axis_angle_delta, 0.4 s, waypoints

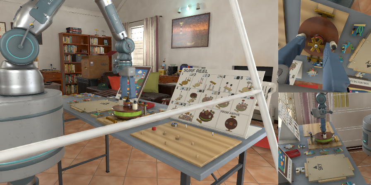R 484 -16 927, -1 0 -100, -5 100 0, 56. Base. Camera -56 -884 1111, 58 80 -16, 81 -59 1

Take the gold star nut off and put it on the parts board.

position: 2.2 -1.0 0.1; rotation: -0.01 0.00 -1.00 56.6
base: 0.0 0.0 0.0
